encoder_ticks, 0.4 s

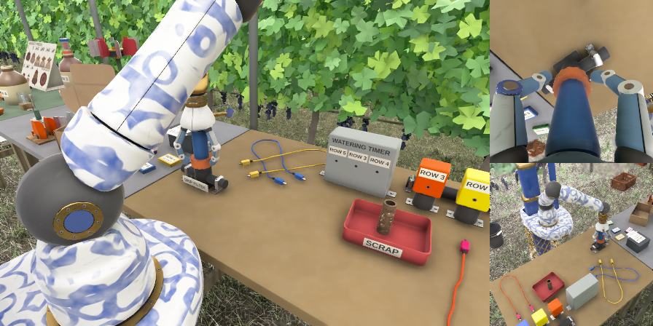R joints 21 46 64 108 -49 59 -142, 460 188 90, 0 0 -100, -90 -43 0, 68, tips 0 -43 147, 37 21 147, -36 21 146. Torso joints 450. Base. Camera -49 -339 462, 70 52 -48, 59 -81 -2
2292,2566,2781,3274,1495,2725,435,68,0,-43,147,37,21,147,-36,21,146,450,0,0,2048

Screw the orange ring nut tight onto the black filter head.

2303,2582,2802,3273,1476,2739,325,69,0,-43,147,36,20,147,-37,21,146,450,0,0,2048
